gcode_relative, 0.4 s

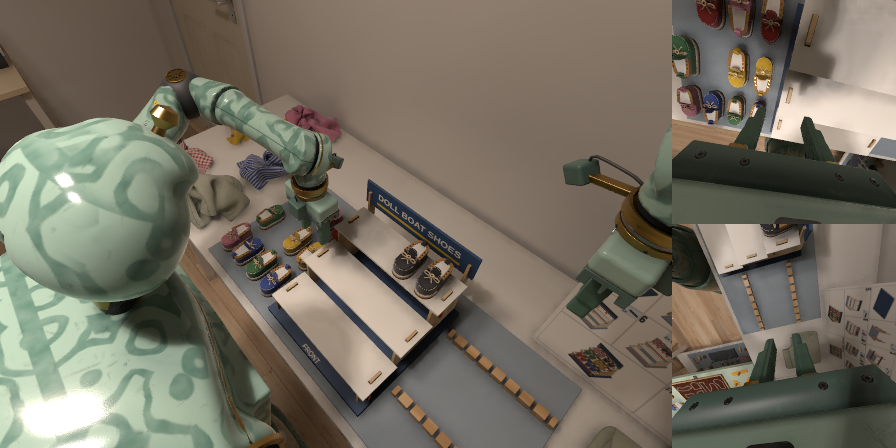R 504 -311 410, 0 0 -100, 100 0 0, 23. L 431 131 199, 1 0 -100, 0 -100 0, 50. Base. Camera 145 -281 799, 42 50 -76, 75 -66 -2

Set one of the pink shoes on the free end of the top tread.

T2 G91 G1 X-38.4 Y93.1 Z-16.8
